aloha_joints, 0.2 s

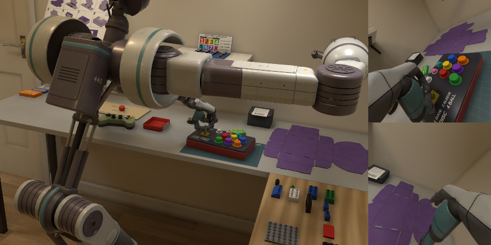R joints 122 84 -90 95 78 -60 23, 714 -635 283, 0 1 -100, 99 -16 0, 119, tips 21 -14 152, 30 130 154, 6 130 155. L joints 87 27 -82 120 26 -76 61, 604 -123 66, 9 -3 -100, -87 49 -9, 0, tips 24 -44 132, 27 -71 135, 8 -56 79. Torso joints 438. Base. Camera -881 -785 729, 83 43 -36, 48 -88 5
[1.514, 0.473, -1.439, 2.087, 0.456, -1.335, 1.070, 0.00, 0.024, -0.044, 0.132, 0.027, -0.071, 0.135, 0.008, -0.056, 0.079, 2.132, 1.467, -1.572, 1.651, 1.353, -1.051, 0.403, 1.00, 0.021, -0.014, 0.152, 0.030, 0.130, 0.154, 0.006, 0.130, 0.155, 0.438, 0.000, 0.000, 0.000]

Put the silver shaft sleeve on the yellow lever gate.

[1.507, 0.473, -1.441, 2.083, 0.447, -1.330, 1.069, 0.00, 0.025, -0.051, 0.130, 0.028, -0.063, 0.131, 0.008, -0.056, 0.079, 2.131, 1.466, -1.572, 1.651, 1.353, -1.051, 0.403, 1.00, 0.021, -0.014, 0.152, 0.030, 0.130, 0.154, 0.006, 0.130, 0.155, 0.438, 0.000, 0.000, 0.000]
